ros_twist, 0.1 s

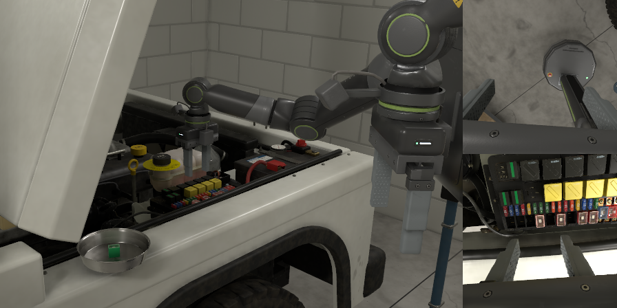R 557 -521 80, -1 1 -100, -70 -71 0, 50. L 311 319 335, 0 0 -100, 0 -100 0, 110. Camera 521 911 607, -4 -95 -32, -100 3 3

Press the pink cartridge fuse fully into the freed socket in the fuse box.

finished: true
